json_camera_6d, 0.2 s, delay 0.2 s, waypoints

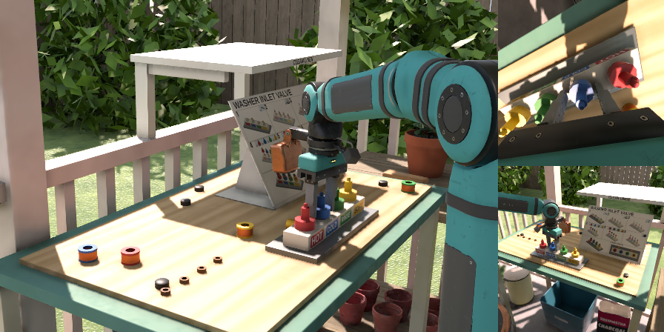R 150 88 1318, -2 96 27, -68 18 -71, 52. Base. Camera 517, 2 -96 -27
{"arm": {"position": [0.150, 0.088, 1.318], "rotation": [0.730, 0.201, -0.653, -0.683, 0.183, -0.707], "gripper": 0.052}, "base": [0.000, 0.000, 0.000]}

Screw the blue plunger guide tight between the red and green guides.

{"arm": {"position": [0.150, 0.088, 1.318], "rotation": [0.973, -0.045, 0.227, 0.231, 0.268, -0.935], "gripper": 0.052}, "base": [0.000, 0.000, 0.000]}
